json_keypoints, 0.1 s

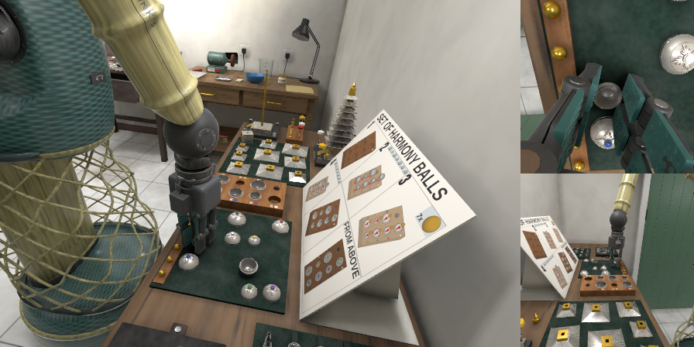R 571 -319 33, 0 -1 -100, 92 -39 1, 23. Camera 705 -696 429, -4 86 -52, 99 10 8
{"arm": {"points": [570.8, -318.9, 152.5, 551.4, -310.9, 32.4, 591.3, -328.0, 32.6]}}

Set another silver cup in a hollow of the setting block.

{"arm": {"points": [570.3, -319.1, 155.3, 553.1, -312.0, 35.2, 588.8, -327.3, 35.5]}}
